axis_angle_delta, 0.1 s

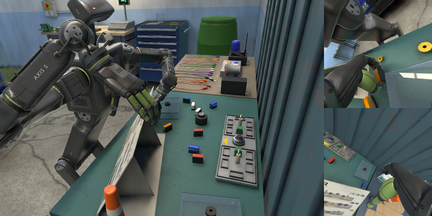R 381 -382 376, 0 0 -100, 100 0 0, 96, tips 15 -12 123, 21 106 124, 4 106 125, -13 107 122, -28 104 102. L 222 146 37, 11 -17 -98, 85 52 0, 39, tips 15 -20 124, 24 -74 125, 6 -74 125, -10 -40 62, -21 -39 56. Base. Camera 617 -826 660, -29 83 -48, 95 31 -5

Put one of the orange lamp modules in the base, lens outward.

right position: 0.0 0.0 0.0; rotation: 0.28 -0.96 -0.07 0.1
left position: 2.5 -0.4 2.5; rotation: 0.01 0.01 1.00 3.5; gripper: 2.4; thumb: 0.1 -2.2 -0.5; index: -0.1 1.1 -0.2; middle: 0.0 1.1 -0.3; ring: 0.0 0.0 -0.3; little: 0.0 -0.1 -0.2
base: 0.0 0.0 0.0
